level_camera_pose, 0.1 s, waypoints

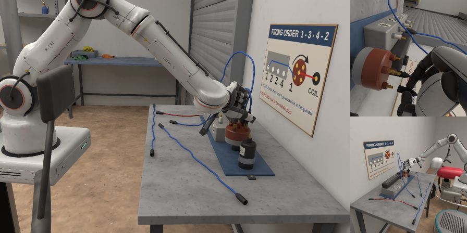R 294 313 943, 87 44 24, -21 -11 97, 1, tips 27 50 154, 26 79 156, 9 64 88, -15 62 78, -32 60 71. Base. Camera 474, 1 33 94, 100 -4 0
R573578486587544524479489597001t500500500i500500500m500500500r500500500l500500500 B500500500

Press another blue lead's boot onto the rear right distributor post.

R573578486587544523479490597000t502510495i501492496m500500501l501500500 B500499500
